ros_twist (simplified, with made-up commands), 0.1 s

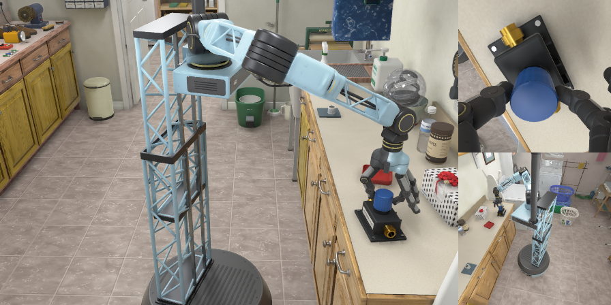R 709 -142 116, 0 1 -100, 99 -12 0, 49, tips 0 -38 175, 30 95 176, 0 35 177, -30 103 174. Base. Camera 677 -1508 962, -30 83 -47, 94 33 -2

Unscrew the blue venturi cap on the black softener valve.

twist: {linear: {x: 0.003, y: -0.002, z: 0.008}, angular: {x: 0.00, y: 0.06, z: 1.58}}
gripper: {position: 0.034}
thumb: {thumb_x: 0.000, thumb_y: 0.000, thumb_z: 0.000}
index: {index_x: 0.000, index_y: 0.000, index_z: 0.000}
middle: {middle_x: 0.000, middle_y: 0.000, middle_z: 0.000}
ring: {ring_x: 0.000, ring_y: 0.000, ring_z: 0.000}
cmd_vel: {linear: {x: 0.000, y: 0.000}, angular: {z: 0.00}}
